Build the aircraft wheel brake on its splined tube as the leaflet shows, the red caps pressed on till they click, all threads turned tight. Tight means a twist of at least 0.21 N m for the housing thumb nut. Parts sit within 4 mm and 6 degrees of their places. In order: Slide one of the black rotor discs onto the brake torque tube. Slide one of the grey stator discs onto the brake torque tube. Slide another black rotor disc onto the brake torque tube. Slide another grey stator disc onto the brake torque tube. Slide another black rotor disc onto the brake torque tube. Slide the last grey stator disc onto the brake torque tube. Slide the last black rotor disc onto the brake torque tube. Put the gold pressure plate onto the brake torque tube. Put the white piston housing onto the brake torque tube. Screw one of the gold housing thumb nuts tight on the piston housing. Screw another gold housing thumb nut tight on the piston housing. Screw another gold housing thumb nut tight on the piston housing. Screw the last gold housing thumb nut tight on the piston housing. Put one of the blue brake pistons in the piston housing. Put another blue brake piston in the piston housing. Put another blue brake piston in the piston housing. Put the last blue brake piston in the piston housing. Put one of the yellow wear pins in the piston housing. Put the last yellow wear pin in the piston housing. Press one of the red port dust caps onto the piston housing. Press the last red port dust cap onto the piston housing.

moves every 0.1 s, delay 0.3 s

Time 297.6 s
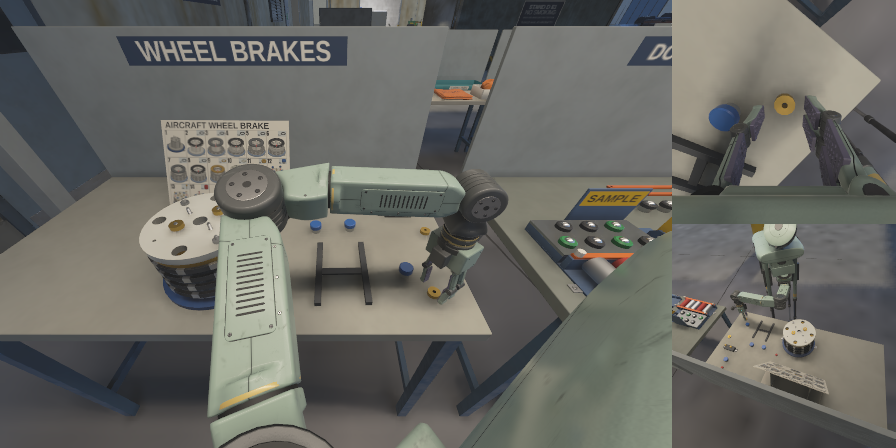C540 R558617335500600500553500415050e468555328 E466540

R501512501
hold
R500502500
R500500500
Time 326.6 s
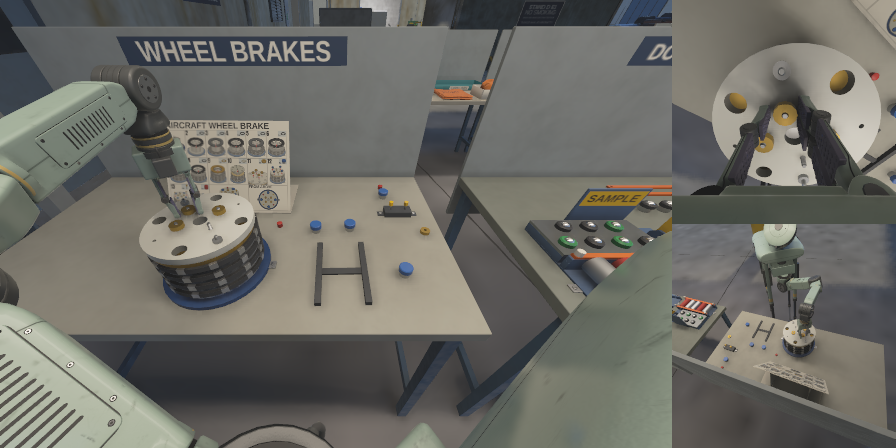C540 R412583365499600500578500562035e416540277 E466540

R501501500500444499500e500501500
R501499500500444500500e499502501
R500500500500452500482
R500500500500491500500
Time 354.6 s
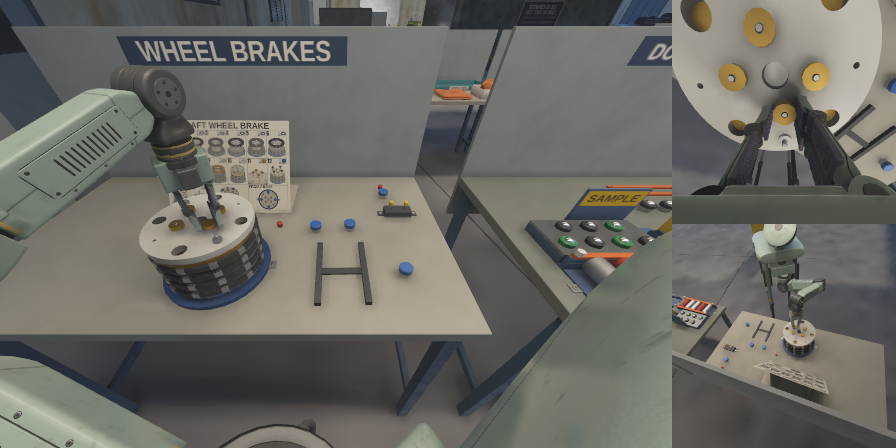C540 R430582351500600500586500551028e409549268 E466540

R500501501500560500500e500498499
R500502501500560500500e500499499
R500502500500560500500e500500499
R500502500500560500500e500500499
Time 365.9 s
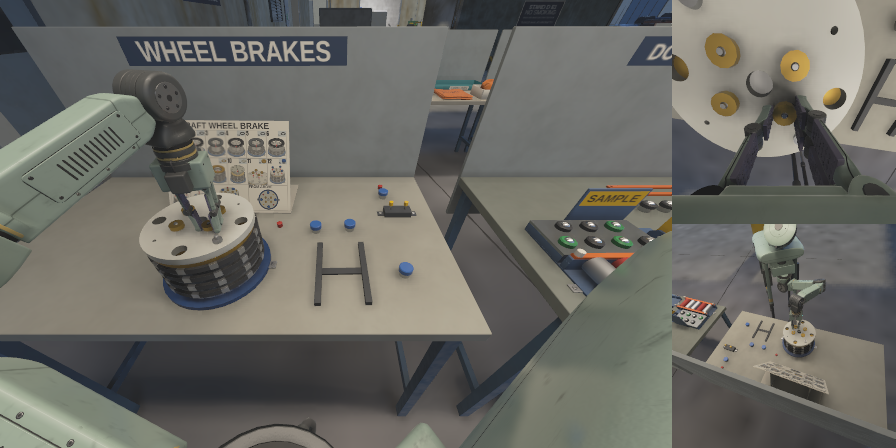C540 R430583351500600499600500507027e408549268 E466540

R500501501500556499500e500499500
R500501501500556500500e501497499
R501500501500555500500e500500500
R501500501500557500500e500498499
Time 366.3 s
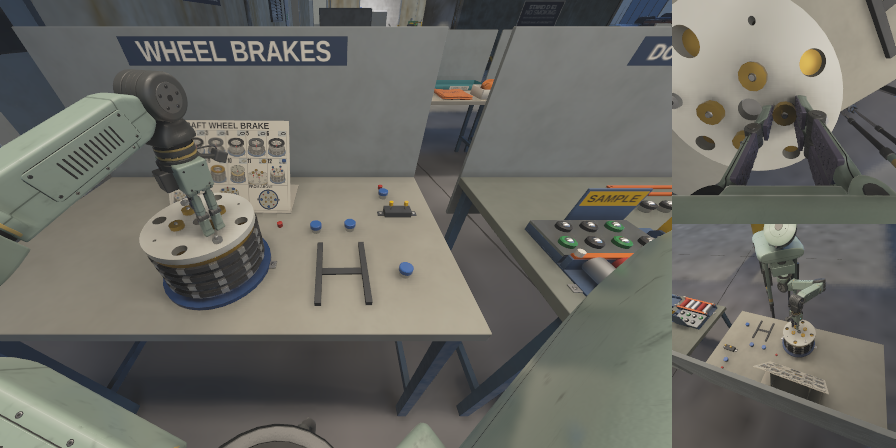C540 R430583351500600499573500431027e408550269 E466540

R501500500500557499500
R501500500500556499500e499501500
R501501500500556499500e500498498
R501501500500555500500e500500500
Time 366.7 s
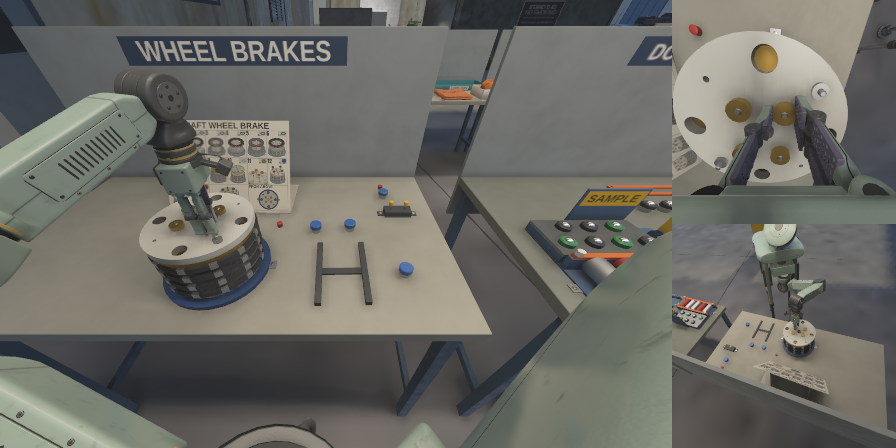C540 R430583351500600499498499400027e409549268 E466540

R501501500500555500500e500499498
R500501499500555499500
R500501499500552499500
R500500499500532499500
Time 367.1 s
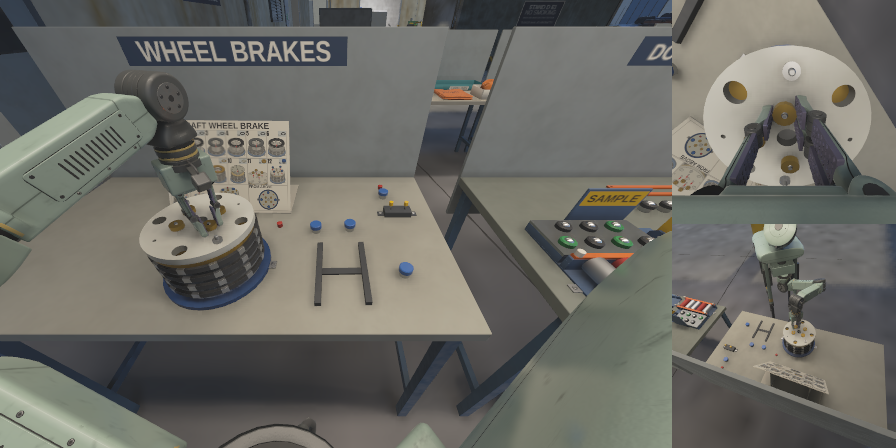C540 R430583351500600499424499435027e408549269 E466540

hold
R500500500500502500500
R500500500500501500500
R500500500500500500500
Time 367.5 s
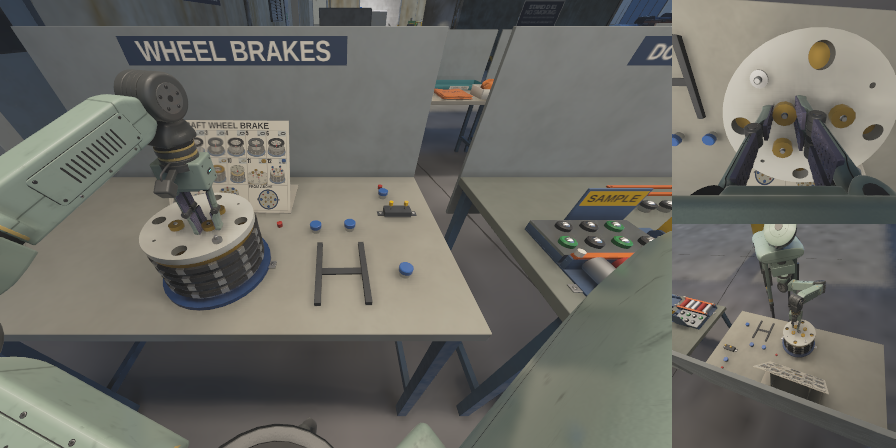C540 R430583351500600500400500498027e408552269 E466540

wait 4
R500499500500503500500
R500498500500506500500
hold
R500498500500503500500
hold
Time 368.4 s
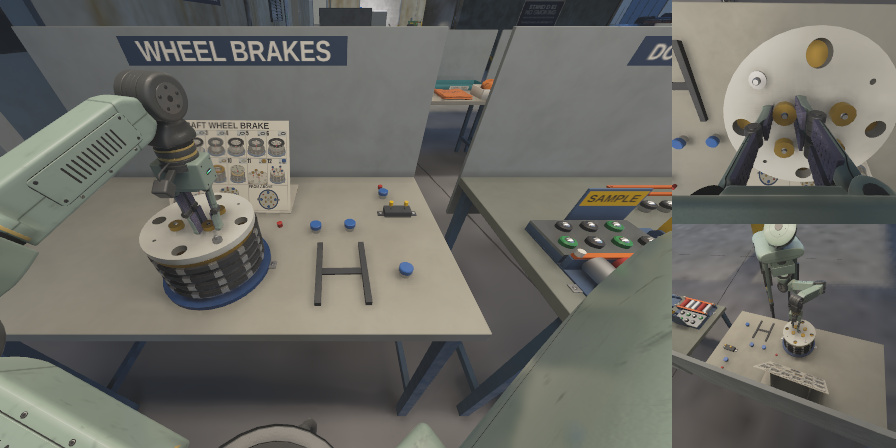C540 R430583351500600500400500500027e408552269 E466540

hold
R500500500500500500500
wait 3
R500500500500500500512
hold
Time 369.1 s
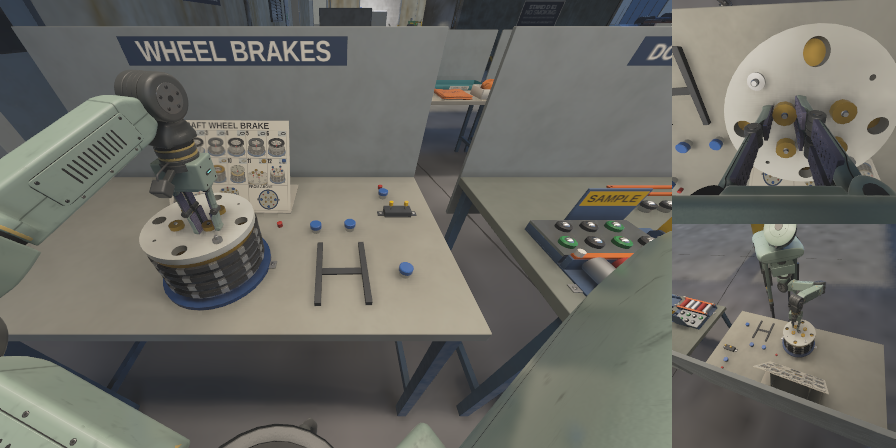C540 R430583351500600499400500504027e408553270 E466540

hold
hold
hold
hold
R500499500
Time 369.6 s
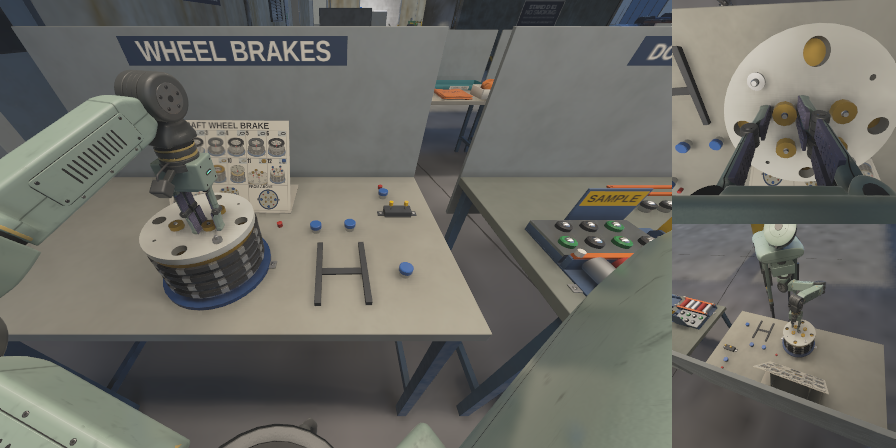C540 R430583351500600499400500504037e408553270 E466540

R500498500
R500495500500501500500
R501487500
R507482504500499500517
R520483511500494500500
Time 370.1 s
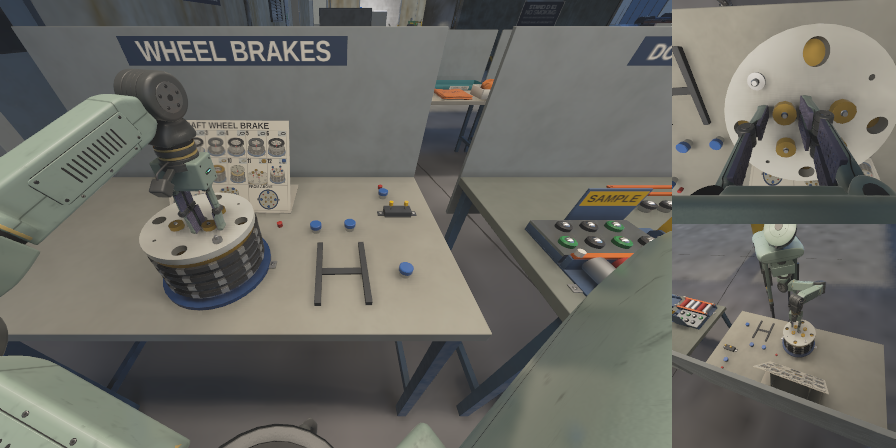C540 R430583351500600499400500504039e408552270 E466540

R533490518500490500500
R544500523500488500500
R549508525500486500500
R550512527500485500500
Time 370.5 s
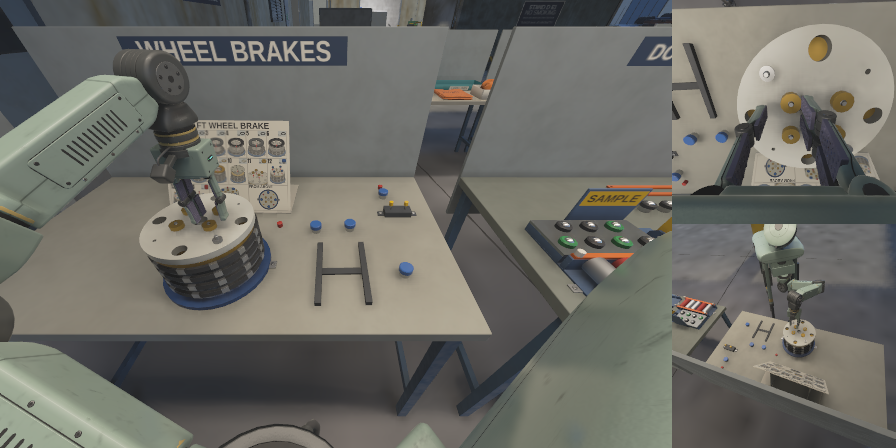C540 R434576354500600500400500501046e410549273 E466540

R549514527501486500500
R549519526501487500500
R548524525500487500500
R546527524500487499500
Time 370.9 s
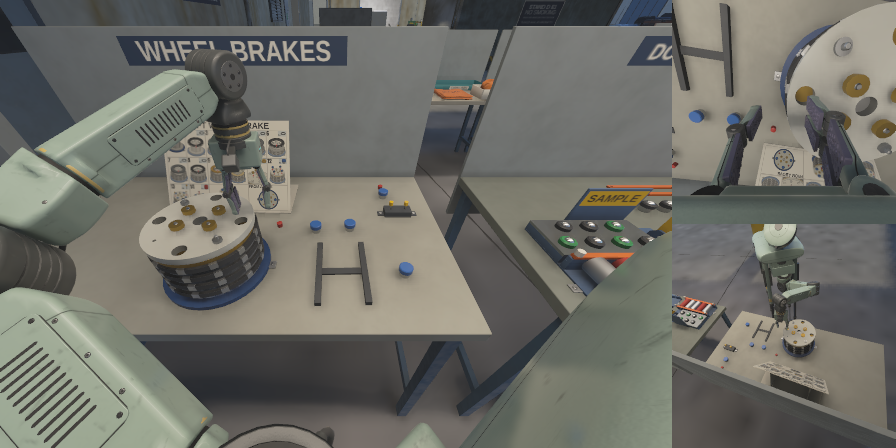C540 R454578364500600499402500481056e418546287 E466540

R545528524501487499500
R544528523501487500500
R544528524501487500500
R545528524501486500500
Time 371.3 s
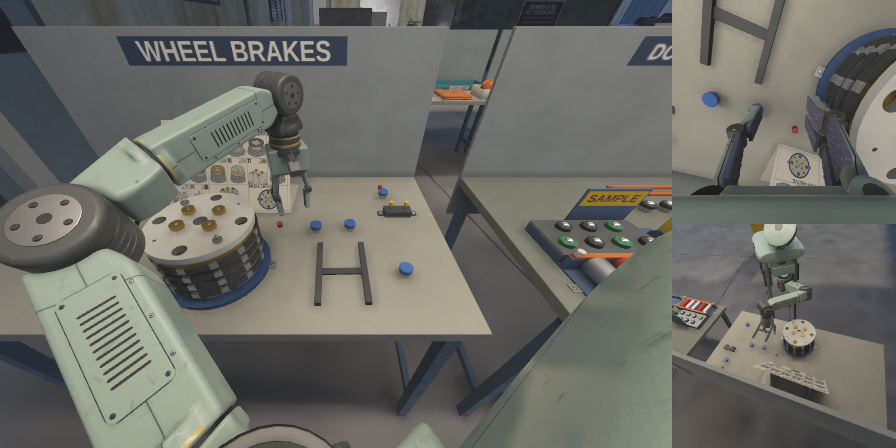C540 R475588375500600499408499462056e429547301 E466540

R544527523501487500500
R540525521501489500500
R533521518501491499500
R523515513501493499500
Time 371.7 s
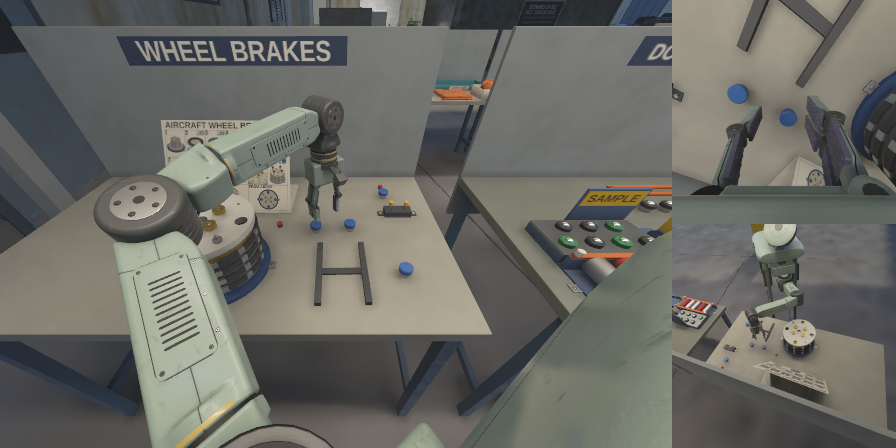C540 R495600386500600499417499444056e441551314 E466540

R514510508
R506505503500499500500
hold
hold
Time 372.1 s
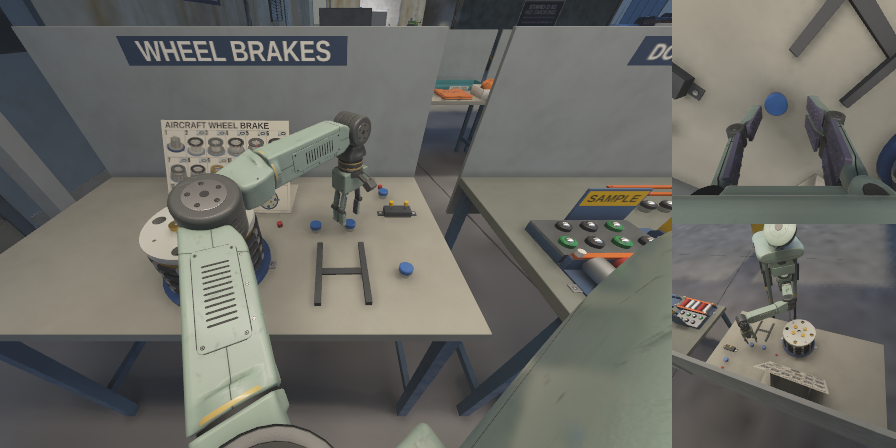C540 R510610393500600499426500432056e454556323 E466540

hold
hold
R499506501501500500490
R498513502
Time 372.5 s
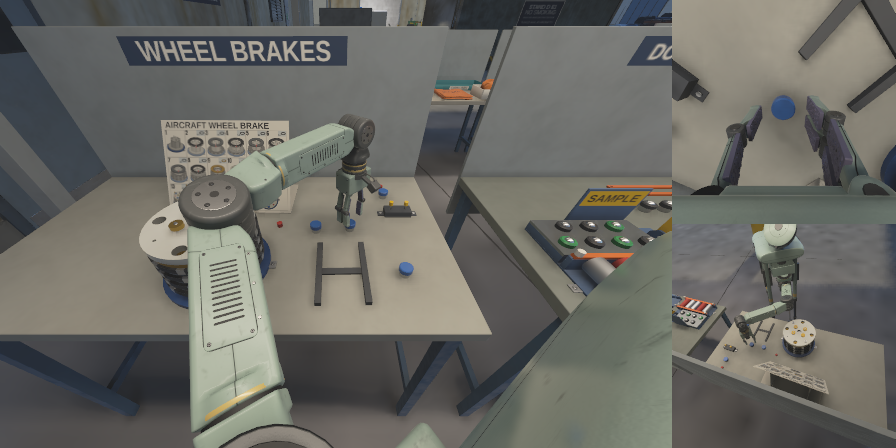C540 R511611394500600499427499432056e455557324 E466540

R498516502
R499514502
R500509501
hold
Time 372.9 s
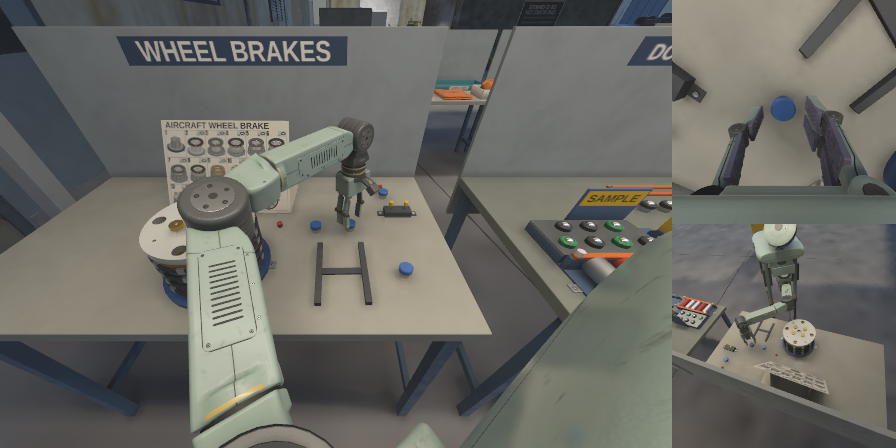C540 R511614395500600500427500432050e455558324 E466540

R500500500
hold
R500500500500500500485
hold
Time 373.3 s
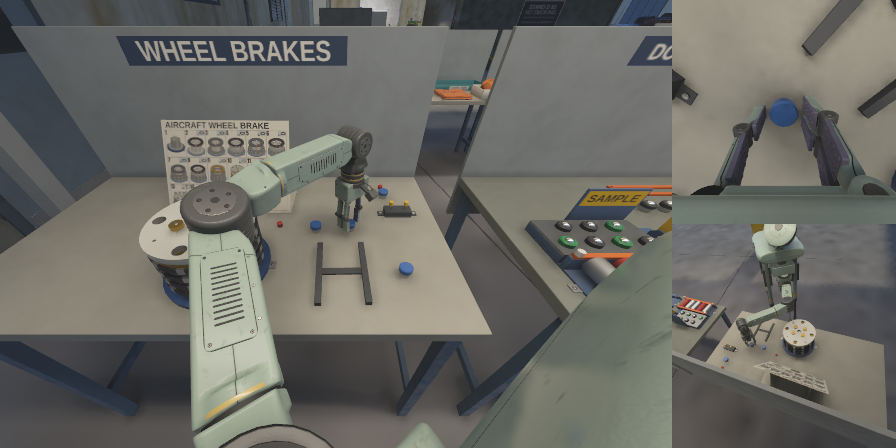C540 R511618395500600500427500432046e454560324 E466540

hold
hold
hold
hold
R500499500500500500495
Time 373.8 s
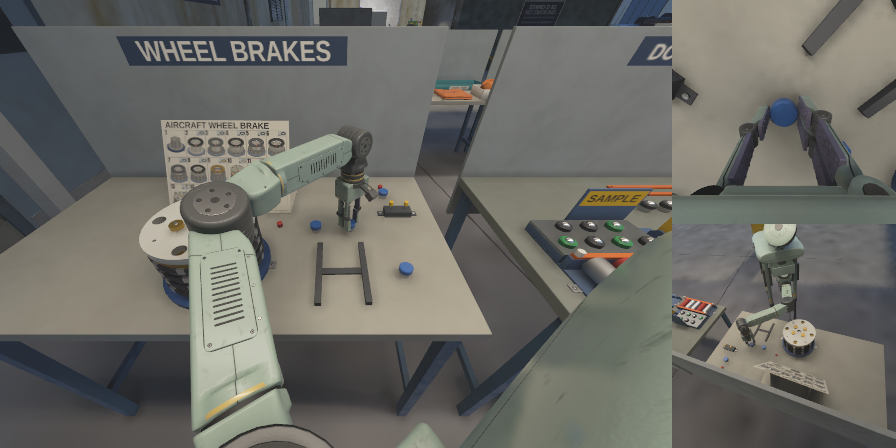C540 R511618395500600500427500432035e454560324 E466540

hold
R500497500
R499489500
R497481499
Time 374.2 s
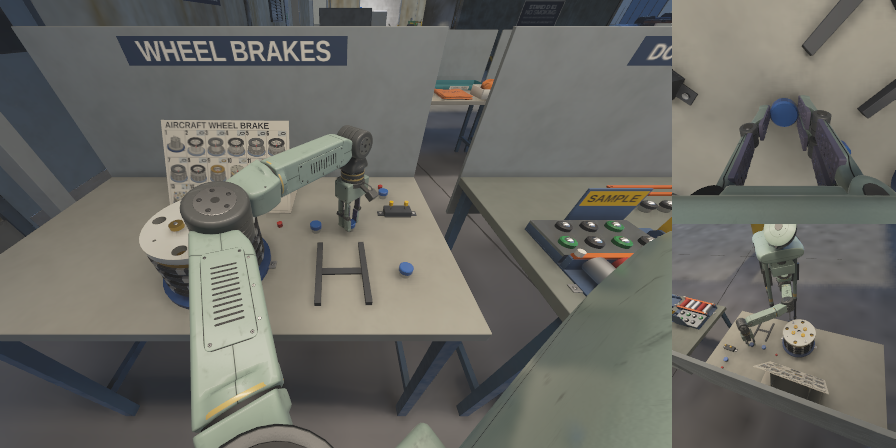C540 R511617395500600500427500432035e454560324 E466540

R487473494500499500500
R475469488
R463467483499498500500e472479478
R456469479499497500500
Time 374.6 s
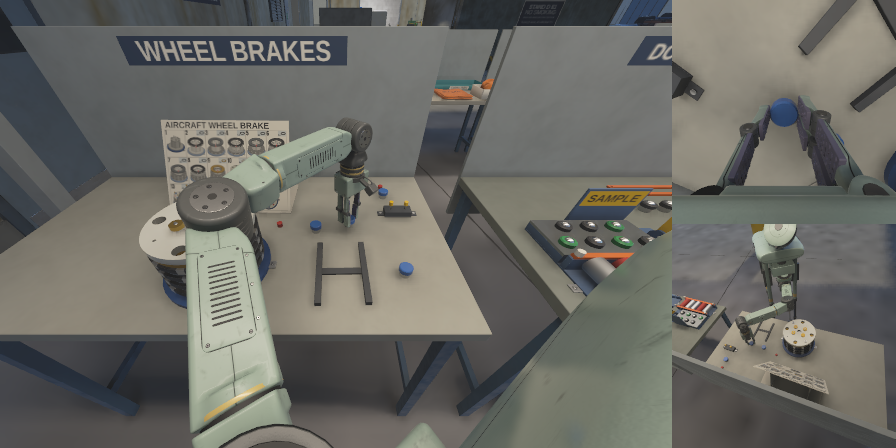C540 R510612395500600500427500432035e454558324 E466540

R454469478499497500500
R453470478499498500500
R454470479499498500500
R453470478499497500500
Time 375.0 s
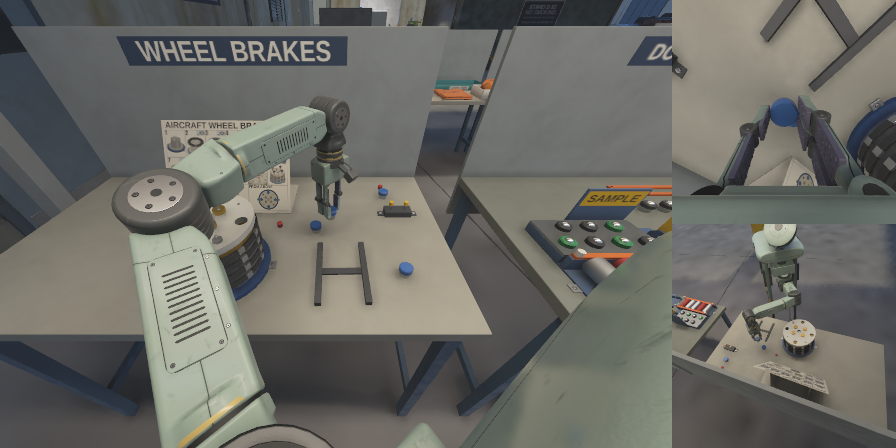C540 R493598387500600500429500429035e443550315 E466540

R454470478500497500500
R453470477500497500500
R453474477
R452479478499498501500
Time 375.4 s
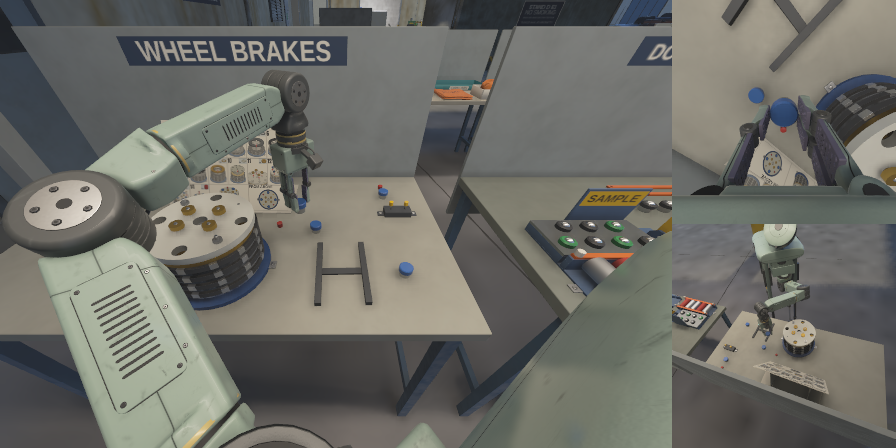C540 R473585377500600500432500427035e431544302 E466540

R454487479499497500500
R459494481500497500500
R470502486
R483506492
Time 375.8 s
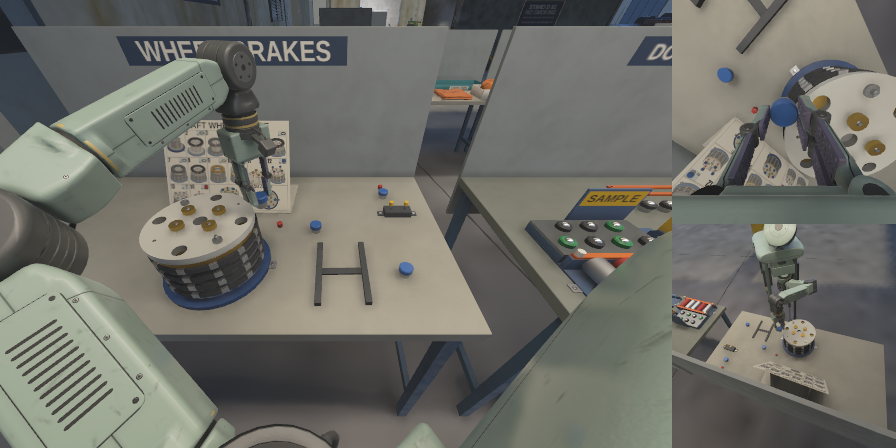C540 R452574368500600500435500424035e422540288 E466540

R493505497
R498502499
hold
hold
